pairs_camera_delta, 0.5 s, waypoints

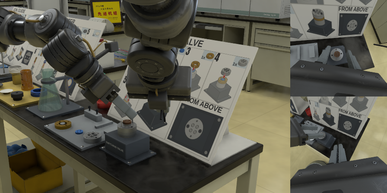R 35 19 718, 10 45 89, 99 5 -14, 3. L -45 31 873, 62 63 47, 37 30 -88, 51. Base. Camera 423, 0 -95 -32

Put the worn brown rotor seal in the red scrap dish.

R: position x=+0 y=+0 z=+0 grip=-3 | L: position x=-1 y=+19 z=+7 grip=-21 | base forward=+0 left=+0 turn_left=+0.0
